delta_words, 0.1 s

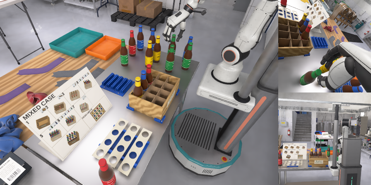R 240 587 1088, 0 100 0, -96 1 -28, 41, tips 21 36 176, 34 98 178, 9 98 178, -14 57 94, -31 56 85. Base. Camera 859, 0 71 70, 100 0 0

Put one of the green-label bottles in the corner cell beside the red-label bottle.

R right 1 down 9 close 1t500500500r500500500l501500499 B500500500
